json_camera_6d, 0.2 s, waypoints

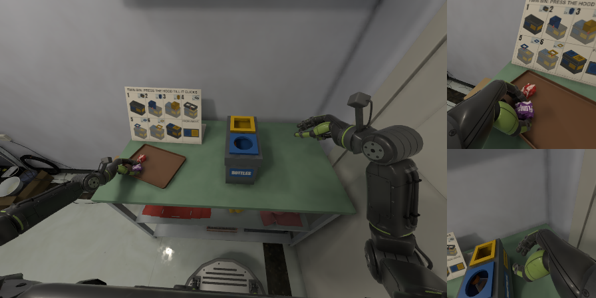R 253 -60 502, -62 12 77, 57 -61 55, 23, tips 15 28 125, 24 66 125, 6 66 125, -10 40 66, -21 39 59. L -432 95 757, 55 25 80, 55 61 -57, 37, tips 15 -18 124, 24 -70 126, 7 -70 126, -10 -40 66, -21 -39 59. Base. Head 3 47. Camera 642, 0 -68 -73
{"right": {"position": [0.253, -0.060, 0.502], "rotation": [-0.536, -0.784, -0.313, 0.568, -0.609, 0.554], "gripper": 0.023, "thumb": [0.015, 0.028, 0.125], "index": [0.024, 0.066, 0.125], "middle": [0.006, 0.066, 0.125], "ring": [-0.010, 0.040, 0.066], "little": [-0.021, 0.039, 0.059]}, "left": {"position": [-0.432, 0.095, 0.757], "rotation": [0.631, -0.749, -0.203, 0.546, 0.614, -0.570], "gripper": 0.037, "thumb": [0.015, -0.018, 0.124], "index": [0.024, -0.070, 0.126], "middle": [0.007, -0.070, 0.126], "ring": [-0.010, -0.040, 0.066], "little": [-0.021, -0.039, 0.059]}, "base": [0.000, 0.000, 0.000], "head": [0.051, 0.820]}

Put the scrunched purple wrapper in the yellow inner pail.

{"right": {"position": [0.252, -0.060, 0.502], "rotation": [-0.536, -0.784, -0.313, 0.568, -0.609, 0.554], "gripper": 0.023, "thumb": [0.015, 0.027, 0.124], "index": [0.023, 0.066, 0.125], "middle": [0.006, 0.065, 0.125], "ring": [-0.010, 0.040, 0.066], "little": [-0.021, 0.039, 0.059]}, "left": {"position": [-0.430, 0.099, 0.758], "rotation": [0.628, -0.751, -0.202, 0.543, 0.609, -0.578], "gripper": 0.020, "thumb": [0.016, -0.030, 0.122], "index": [0.023, -0.064, 0.124], "middle": [0.006, -0.066, 0.124], "ring": [-0.010, -0.040, 0.063], "little": [-0.021, -0.039, 0.057]}, "base": [0.000, 0.000, 0.000], "head": [0.052, 0.820]}
